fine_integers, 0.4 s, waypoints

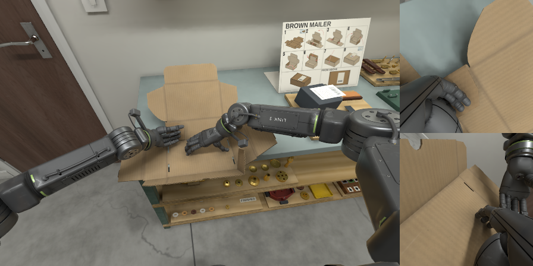R 503 -88 -3, 1 2 -100, 3 100 2, 81, tips 13 -32 89, 18 110 90, 3 112 90, -11 110 88, -26 106 69. L 566 6 73, 30 -95 -9, -53 -25 81, 49, tips 13 -8 105, 18 -69 105, 4 -70 105, -11 -71 102, -23 -72 92. Base. Head -8 49. Camera 128 -10 544, 65 -9 -75, -13 -99 0
50300,-8778,-295,509,31327,286,8060,1255,-3166,8855,1789,10993,8956,314,11219,9000,-1101,11044,8827,-2595,10562,6923,56627,588,7289,16902,-2701,6975,4873,1296,-829,10471,1776,-6950,10538,373,-6974,10525,-1089,-7059,10197,-2333,-7226,9196,0,0,0,-1336,8503

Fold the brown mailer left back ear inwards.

50237,-8970,-1245,501,31434,84,8002,1164,-2663,9259,1758,10964,9000,313,9315,9802,-1096,11044,8824,-2573,10572,6932,57200,222,6910,17160,-2737,7321,4903,1305,-812,10470,1775,-6953,10540,271,-7058,10525,-1018,-7050,10201,-2319,-7291,9195,3,-4,1,-1336,8503
